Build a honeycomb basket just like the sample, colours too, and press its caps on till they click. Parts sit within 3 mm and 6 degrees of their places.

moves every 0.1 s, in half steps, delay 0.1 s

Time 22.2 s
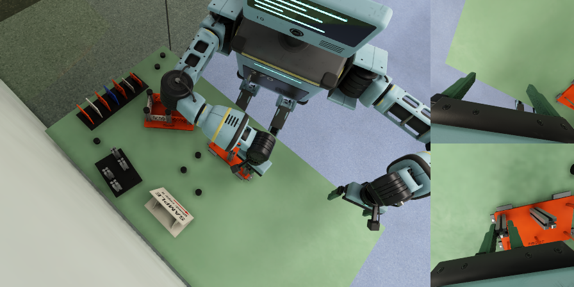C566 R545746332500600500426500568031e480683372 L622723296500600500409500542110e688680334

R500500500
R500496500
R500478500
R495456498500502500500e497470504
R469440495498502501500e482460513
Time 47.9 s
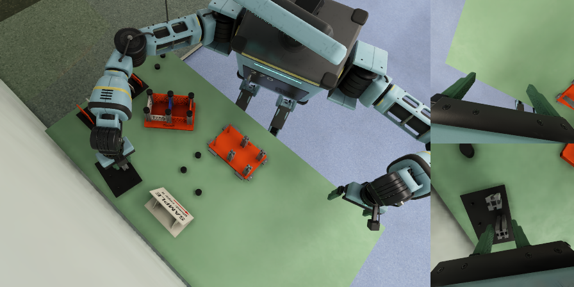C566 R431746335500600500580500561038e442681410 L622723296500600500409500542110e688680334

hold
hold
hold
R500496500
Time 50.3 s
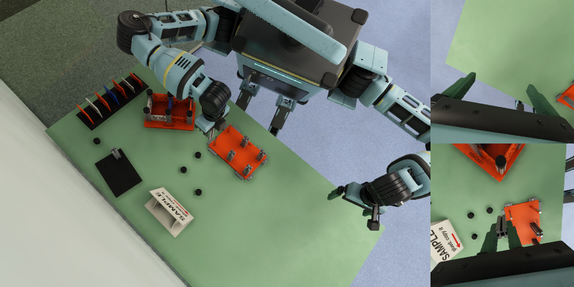C566 R510722358499600499568501573020e449661406 L622723296500600500409500542110e688680334

R525508505
R507504502
hold
hold
hold
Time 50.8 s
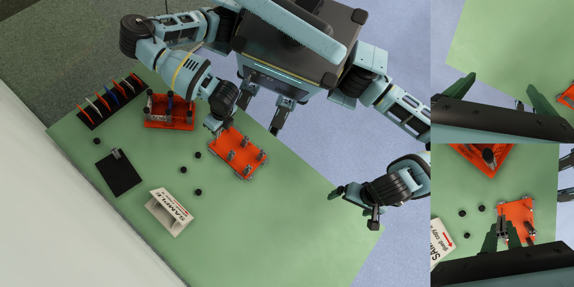C566 R515723360500600499568500573020e451661402 L622723296500600500409500542110e688680334

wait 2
R498508501501500502500
R498514501
R500516500
R500516500
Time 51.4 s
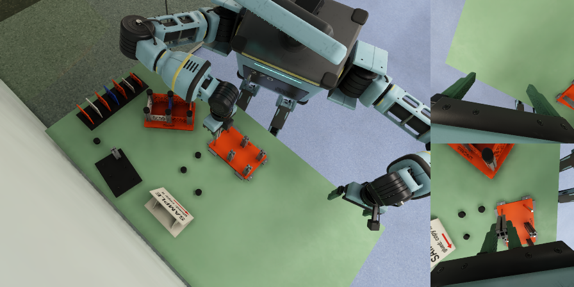C566 R515725360500600500568500573020e451662402 L622723296500600500409500542110e688680334

R500522500
R500532500e501510494
R500544500e501516492
R501550502e500522490
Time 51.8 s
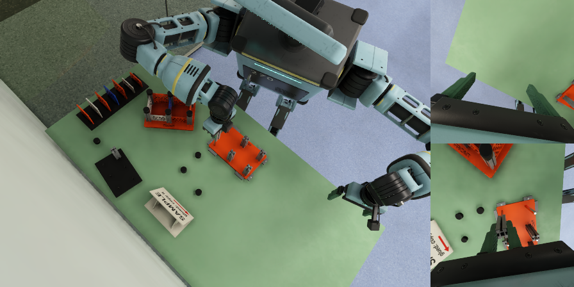C566 R515731359500600500568500573020e451665400 L622723296500600500409500542110e688680334

R501554502e501524489
R501552502500500500500
R501544502
R501530502
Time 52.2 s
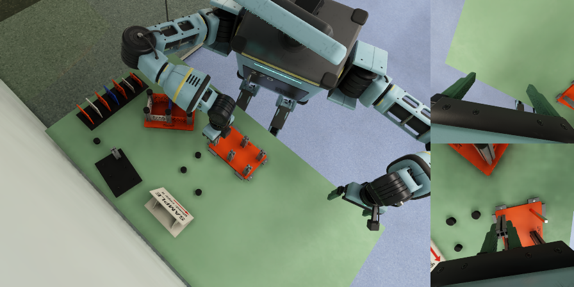C566 R515743359499600500568501573020e451670398 L622723296500600500409500542110e688680334

R501516502
hold
R501502502
hold
R501502502500500500518
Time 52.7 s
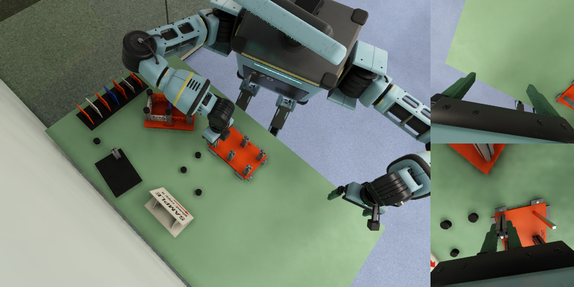C566 R515746359499600500568501573020e451672398 L622723296500600500409500542110e688680334

hold
hold
hold
R499494498
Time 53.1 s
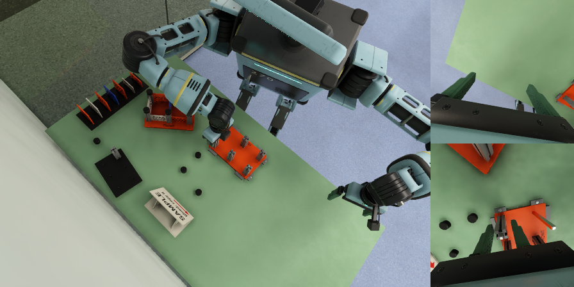C566 R515746360499600500568501573038e451672398 L622723296500600500409500542110e688680334

R499476498
R494456499
R472440497500502500500
R444434491500504500500
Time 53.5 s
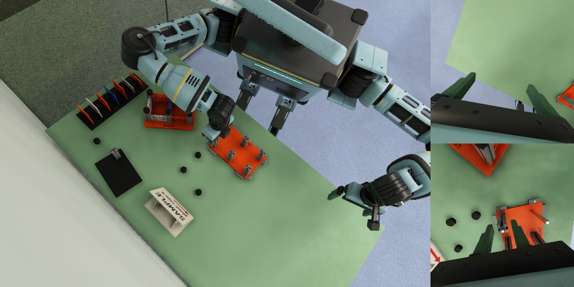C566 R514739360499600500568501573038e451669399 L622723296500600500409500542110e688680334

R419450486500506500500
R402474484500506500500e470498558
R395490485503506500500e470504558
R394496483501506502500e475508551
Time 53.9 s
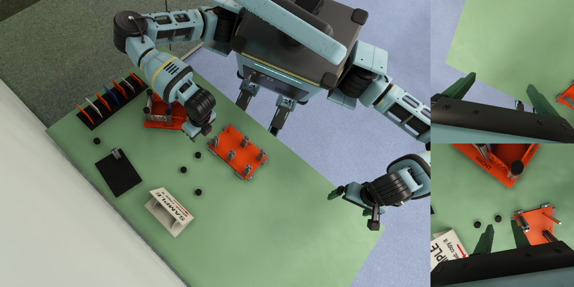C566 R492730356500600500572500570038e443667414 L622723296500600500409500542110e688680334

R394500483500506500500
R394500483500506500500
R392502484501506502500
R394500483500506503500
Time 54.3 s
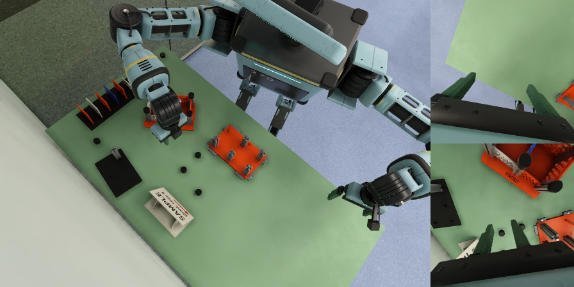C566 R471730353500600500574500567038e439669421 L622723296500600500409500542110e688680334

R394500483498506501500
R394502483500506500500e496506511
R394502483500506500500e500500500
R395502482500506503500
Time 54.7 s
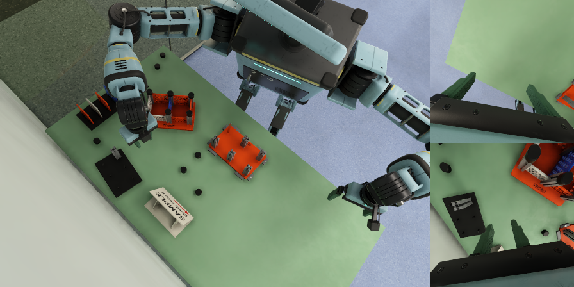C566 R448730349501600500577499563038e437672425 L622723296500600500409500542110e688680334

R396510484500506503500
R403518486500504500500
R429524488
R460526492
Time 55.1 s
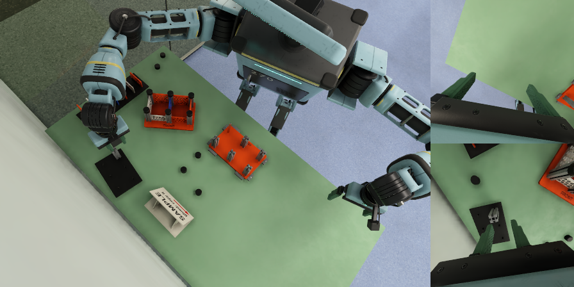C566 R425733346501600501579499561038e438675421 L622723296500600500409500542110e688680334

R483518495
R496508498
hold
hold
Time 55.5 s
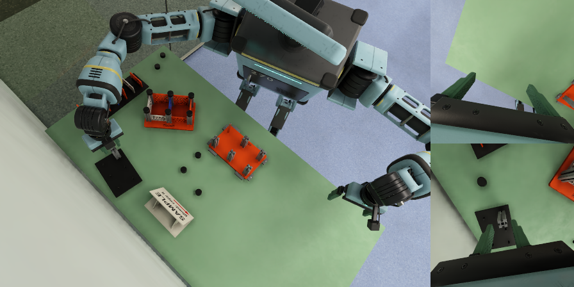C566 R422736346500600500579499561038e438676421 L622723296500600500409500542110e688680334

hold
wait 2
R500520500500502500500
R500542500498504501500
R500550500
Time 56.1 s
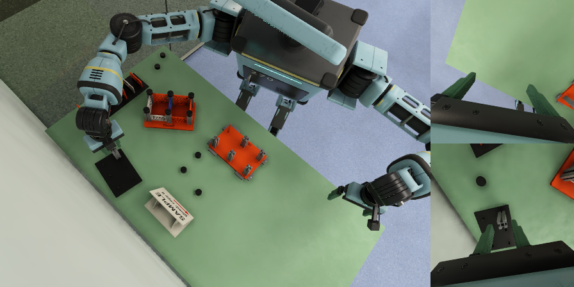C566 R422739346500600500580500560038e438677420 L622723296500600500409500542110e688680334

R500542500500500500500
R501526502
hold
R500500500
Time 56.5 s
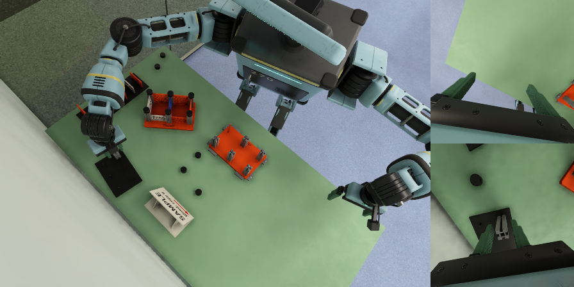C566 R422746346500600500580500560038e438681420 L622723296500600500409500542110e688680334

hold
R500500500500500500462
hold
hold
hold
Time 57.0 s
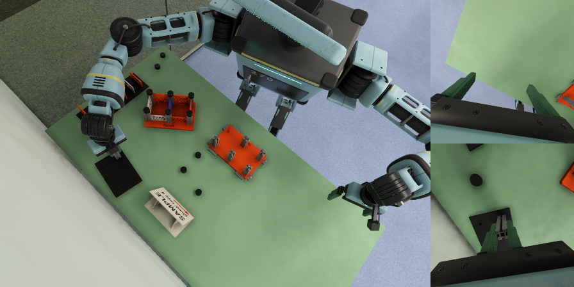C566 R422746346500600500580500559020e438681420 L622723296500600500409500542110e688680334

R500496500
R500480500
R503458500
R518434503
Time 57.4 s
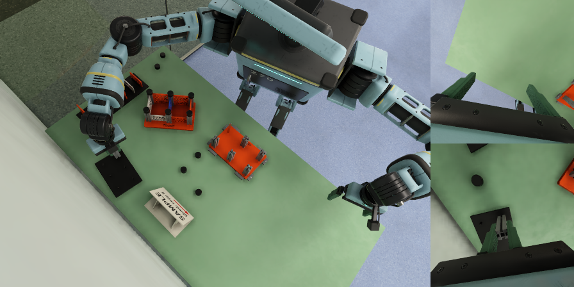C566 R422743346500600500580500559020e438680420 L622723296500600500409500542110e688680334

R536420509e500460516 Le502500499
R558428515
R579444521
R590460525502498499500
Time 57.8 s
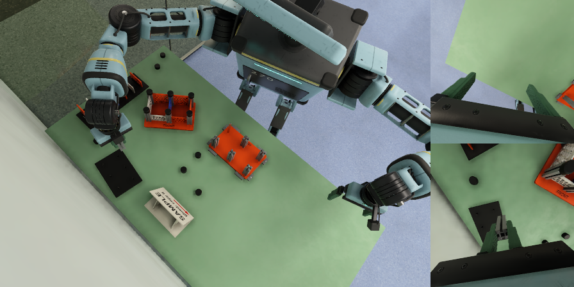C566 R433728348499600500580501560020e438673424 L622723296500600500409500542110e688680334

R595470526502494499500
R600480525500494500500
R600486527500494500500e502482509
R600490527500494497500
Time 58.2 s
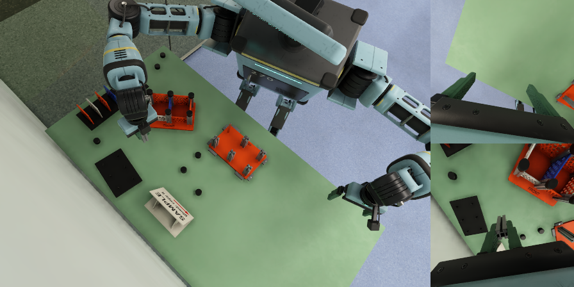C566 R453722354499600500578501562020e437670429 L622723296500600500409500542110e688681334

R601494526500494497500
R603498525502494499500
R601498526500494500500
R601500526499494498500
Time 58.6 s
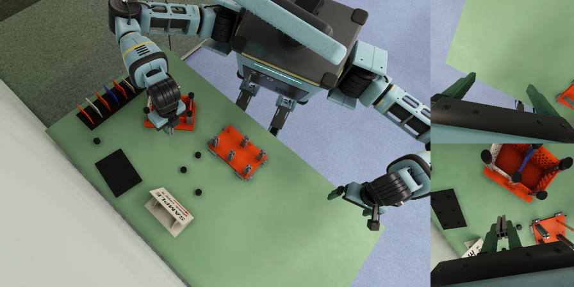C566 R478721361499600500575501566020e439666426 L622723296500600500409500542110e688680334

R601500526500494497500e516480466
R601502526502494499500e522474457
R601502526500494500500e525476451
R601502526500494497500e531476446
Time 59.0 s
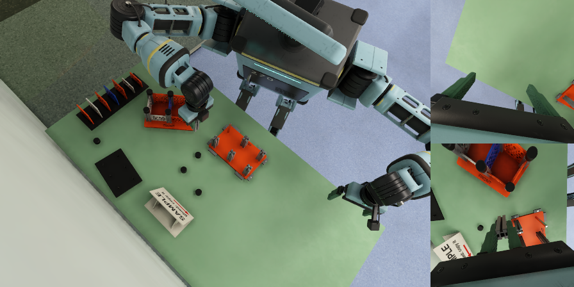C566 R498721366499600499572501569020e442662420 L622723296500600500409500542110e688680334

R600504527500494497500
R598504526499494498500
R593508525500494500500
R573508520
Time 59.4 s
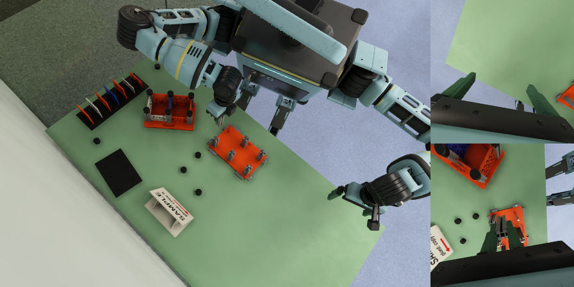C566 R522722372499600499569502573020e453656403 L622723296500600500409500542110e688680334

R550508514
R523506507
R507504502
hold
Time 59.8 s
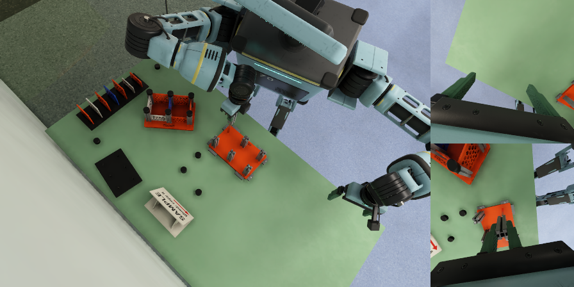C566 R529723374499600499568501573020e457655398 L622723296500600500409500542110e688680334

hold
hold
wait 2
R500508500e502500499
R500516503e503502497
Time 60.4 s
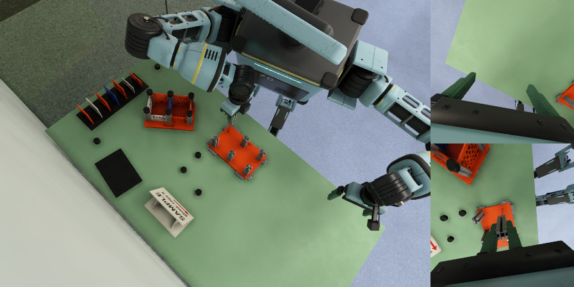C566 R529724374499600499568501573020e457655398 L622723296500600500409500542110e688680334

R500516503e500504497
R500516500e501508494
R500524500502500499500e499514493
R500534500e501514492
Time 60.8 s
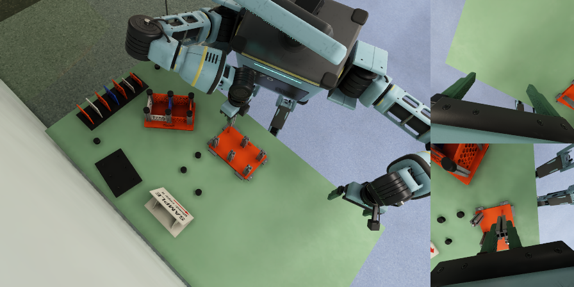C566 R529729374499600500568501573020e457657397 L622723296500600500409500542110e688680334

R500542500e503520487
R500548500
R501552502
R501552502
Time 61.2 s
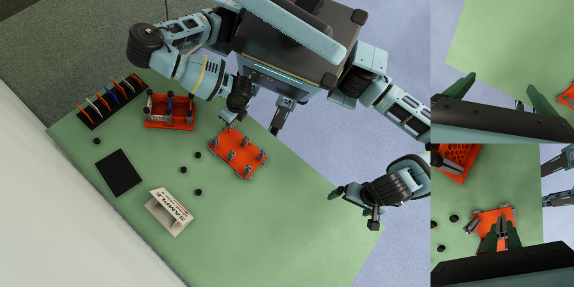C566 R529739374499600500568500573020e458663393 L622723296500600500409500542110e688681334

R501544502
R500532500
R500518500
hold
